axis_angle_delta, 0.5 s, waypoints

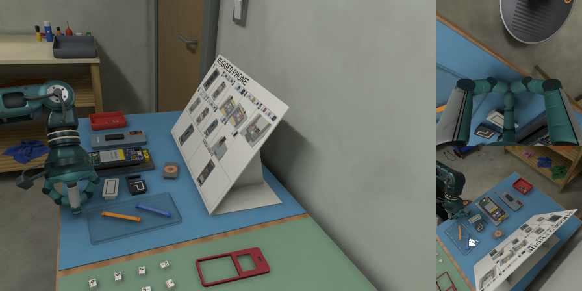R 340 -102 1, 0 0 -100, 24 97 0, 7, tips 0 -11 136, 10 6 136, -10 6 136. Base. Camera 192 -693 498, 61 62 -49, 75 -66 9

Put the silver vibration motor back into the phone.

position: 0.5 0.9 0.8; rotation: 0.27 -0.90 0.35 0.2; gripper: 0.0; thumb: 0.0 0.4 -0.2; index: -0.4 -0.2 -0.3; middle: 0.4 -0.2 -0.3
base: 0.0 0.0 0.0
